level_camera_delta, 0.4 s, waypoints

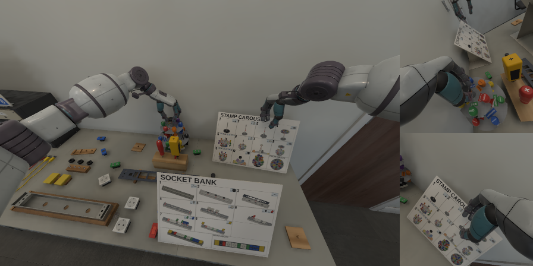R 317 370 492, 0 100 -1, -8 1 100, 35, tips 21 30 153, 34 86 155, 9 86 155. L -168 442 617, 1 100 0, -99 1 -15, 19, tips 23 -40 153, 34 -76 155, 9 -82 154. Base. Head 0 42. Camera 1458, 0 67 74, 100 0 0

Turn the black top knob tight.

R500501500500500500501t500500500i500500500m500500500 L500501503500517501485t498491498i500504498m500503499 B500500500
